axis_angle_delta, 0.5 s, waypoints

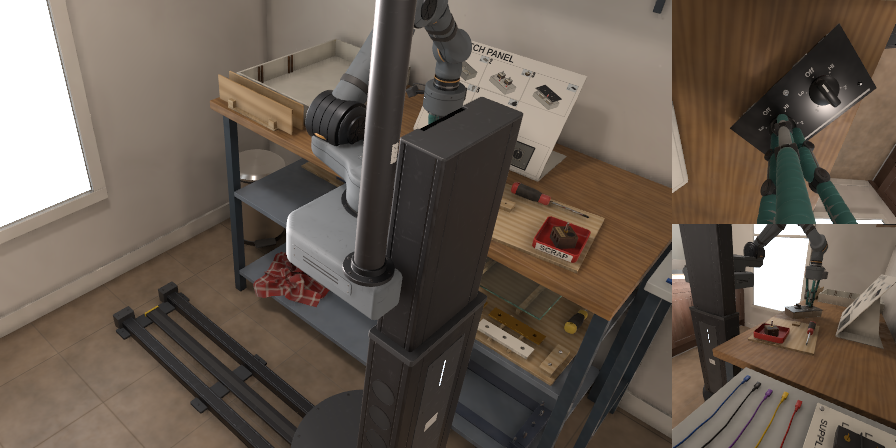R 221 -430 932, 0 -1 -100, -81 58 -1, 20. Base. Camera -543 791 1745, 54 -59 -60, -72 -70 5

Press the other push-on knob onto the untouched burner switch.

position: 0.0 0.0 -0.9; rotation: -0.95 -0.26 0.16 0.1; gripper: 0.0
base: 0.0 0.0 0.0
